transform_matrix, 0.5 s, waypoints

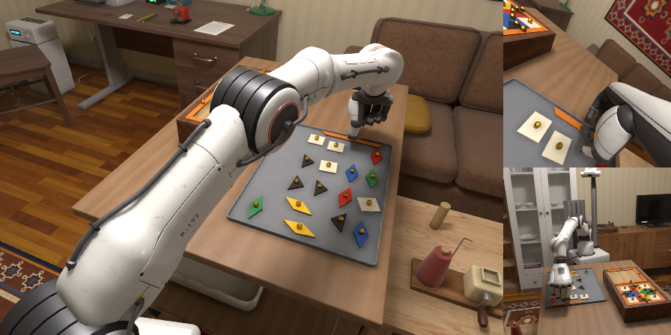R 786 -426 28, -1 0 -100, 96 -28 -1, 4, tips 24 48 155, 25 86 156, 9 61 105, -14 58 94, -30 55 85. Base. Camera -87 -218 578, 77 8 -63, 13 -99 3
matrix: 0.276 0.961 -0.011 0.786 0.961 -0.276 0.000 -0.426 -0.003 -0.011 -1.000 0.028; gripper: 0.004; thumb: 0.024 0.048 0.155; index: 0.025 0.086 0.156; middle: 0.009 0.061 0.105; ring: -0.014 0.058 0.094; little: -0.030 0.055 0.085
base: 0.000 0.000 0.000

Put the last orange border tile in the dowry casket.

matrix: 0.276 0.961 -0.006 0.786 0.961 -0.276 -0.003 -0.423 -0.005 -0.004 -1.000 0.021; gripper: 0.005; thumb: 0.024 0.047 0.155; index: 0.025 0.085 0.156; middle: 0.009 0.062 0.106; ring: -0.014 0.058 0.093
